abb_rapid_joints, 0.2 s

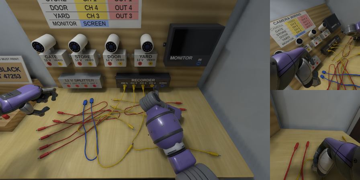R joints 52 -2 -22 82 -39 -110 129, 543 -198 -3, 42 -17 -89, -37 -93 0, 0, tips 18 37 107, 19 51 108, 6 43 74, -10 40 66. L joints 8 54 28 125 78 -50 -16, 458 314 183, 39 -20 -90, -80 42 -44, 13, tips 17 -27 107, 17 -67 108, 7 -43 74, -10 -40 67. Torso joints 408. Base. Head 0 43. Camera 177 0 514, 74 0 -68, 0 -100 0
T_ROB_R: MoveAbsJ [52.3,-2.1,-21.9,81.6,-39.5,-110.0,129.0], vmax, fine, tool0;
T_ROB_R: g_MoveTo 0.0;
T_ROB_R: Set_thumb [17.6,37.3,106.6];
T_ROB_R: Set_index [19.2,50.7,108.3];
T_ROB_R: Set_middle [6.2,43.2,74.0];
T_ROB_R: Set_ring [-9.9,40.3,65.9];
T_ROB_L: MoveAbsJ [8.2,54.0,28.2,124.9,78.4,-50.3,-15.8], vmax, fine, tool0;
T_ROB_L: g_MoveTo 12.8;
T_ROB_L: Set_thumb [17.5,-27.4,106.6];
T_ROB_L: Set_index [17.2,-67.0,107.9];
T_ROB_L: Set_middle [6.6,-43.5,74.2];
T_ROB_L: Set_ring [-10.1,-39.8,66.5];
Set_torso [408.1];
Set_base [0.0,0.0,0.0];
Set_head [-0.1,42.5];

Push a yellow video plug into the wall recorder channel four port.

T_ROB_R: MoveAbsJ [52.3,-2.1,-21.9,81.4,-39.4,-109.9,129.1], vmax, fine, tool0;
T_ROB_R: Set_thumb [17.7,41.5,106.2];
T_ROB_R: Set_index [19.4,47.9,106.8];
T_ROB_R: Set_middle [6.1,43.3,73.6];
T_ROB_R: Set_ring [-10.0,40.3,66.0];
T_ROB_L: MoveAbsJ [8.3,54.1,28.1,124.8,78.3,-50.2,-15.7], vmax, fine, tool0;
T_ROB_L: Set_thumb [17.5,-27.5,106.6];
T_ROB_L: Set_index [17.2,-66.9,107.9];
T_ROB_L: Set_middle [6.6,-43.5,74.3];
T_ROB_L: Set_ring [-10.2,-39.8,67.1];
Set_base [-0.1,0.2,0.0];
